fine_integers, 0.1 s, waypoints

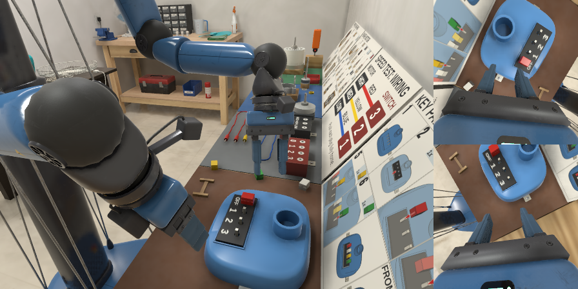R 472 -226 149, 14 39 -91, 94 -33 0, 61. L 566 14 110, 12 -39 -91, -95 -31 1, 42. Base. Camera 626 -473 443, -30 82 -49, 95 32 -5
47249,-22646,14925,-23237,-16547,-5015,6086,56600,1370,11040,23084,-16757,4801,4244,0,0,0

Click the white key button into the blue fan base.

47215,-22588,14889,-23179,-16591,-5003,6086,59927,5624,10978,26248,-12720,5380,3251,6,25,-7
